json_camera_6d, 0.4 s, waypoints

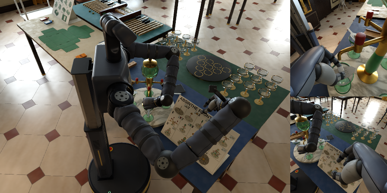R 258 52 915, -46 46 76, 45 -62 64, 14, tips 15 26 124, 15 68 125, 6 43 74, -9 41 66, -22 39 59. L 24 47 1404, 2 25 97, 100 7 -4, 4, tips 15 -34 124, 16 -60 125, 7 -45 63, -10 -43 56, -22 -42 51. Base. Camera 1193, 2 -72 -70
{"right": {"position": [0.258, 0.052, 0.915], "rotation": [-0.766, -0.637, -0.082, 0.447, -0.621, 0.644], "gripper": 0.014, "thumb": [0.015, 0.026, 0.124], "index": [0.015, 0.068, 0.125], "middle": [0.006, 0.043, 0.074], "ring": [-0.009, 0.041, 0.066], "little": [-0.022, 0.039, 0.059]}, "left": {"position": [0.024, 0.047, 1.404], "rotation": [0.079, -0.966, 0.246, 0.997, 0.072, -0.040], "gripper": 0.004, "thumb": [0.015, -0.034, 0.124], "index": [0.016, -0.060, 0.125], "middle": [0.007, -0.045, 0.063], "ring": [-0.010, -0.043, 0.056], "little": [-0.022, -0.042, 0.051]}, "base": [0.000, 0.000, 0.000]}

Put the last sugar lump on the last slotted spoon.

{"right": {"position": [0.258, 0.051, 0.916], "rotation": [-0.766, -0.638, -0.081, 0.447, -0.620, 0.645], "gripper": 0.014, "thumb": [0.015, 0.027, 0.124], "index": [0.014, 0.068, 0.125], "middle": [0.006, 0.043, 0.074], "ring": [-0.009, 0.041, 0.065], "little": [-0.021, 0.039, 0.059]}, "left": {"position": [0.027, 0.050, 1.409], "rotation": [0.070, -0.966, 0.249, 0.997, 0.062, -0.039], "gripper": 0.005, "thumb": [0.015, -0.032, 0.124], "index": [0.016, -0.062, 0.125], "middle": [0.007, -0.045, 0.063], "ring": [-0.010, -0.042, 0.056], "little": [-0.022, -0.042, 0.051]}, "base": [0.000, 0.000, 0.000]}
